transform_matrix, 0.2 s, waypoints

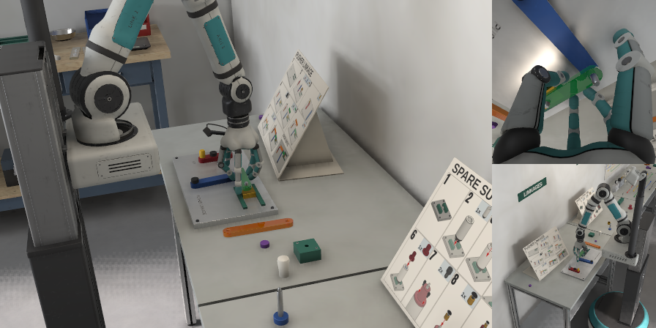R 406 97 44, 0 0 -100, 100 -6 0, 34, tips 0 -26 146, 89 -29 145, 15 20 147, -15 20 146, -89 -29 146. Base. Camera 48 -1421 803, 21 88 -42, 96 -27 -7
matrix: 0.064 0.998 0.002 0.406 0.998 -0.064 0.004 0.097 0.005 0.002 -1.000 0.044; gripper: 0.034; thumb: 0.000 -0.026 0.146; index: 0.089 -0.029 0.145; middle: 0.015 0.020 0.147; ring: -0.015 0.020 0.146; little: -0.089 -0.029 0.146
base: 0.000 0.000 0.000

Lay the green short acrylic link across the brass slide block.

matrix: 0.062 0.998 -0.002 0.405 0.998 -0.062 0.002 0.095 0.002 -0.002 -1.000 0.052; gripper: 0.039; thumb: 0.000 -0.028 0.145; index: 0.095 -0.031 0.142; middle: 0.017 0.023 0.147; ring: -0.016 0.022 0.145; little: -0.095 -0.031 0.143
